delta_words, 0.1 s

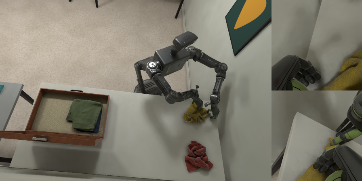R 758 1498 603, 0 100 -1, 90 0 -44, 45, tips 15 17 124, 21 77 125, 4 77 125, -13 78 121, -27 80 109. L 882 1497 499, -1 100 0, -48 0 88, 39, tips 15 -20 124, 21 -74 125, 4 -74 125, -12 -75 122, -28 -77 109. Base. Camera 1516, 9 90 44, 99 -10 0

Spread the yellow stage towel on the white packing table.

R left 1 down 3 away 1 tipaway 0 open 1t500500500i500500500m500500500r500500500l500500500 L down 3 close 1t500500500i500501500m500500500r500500500l500500500 B500500500
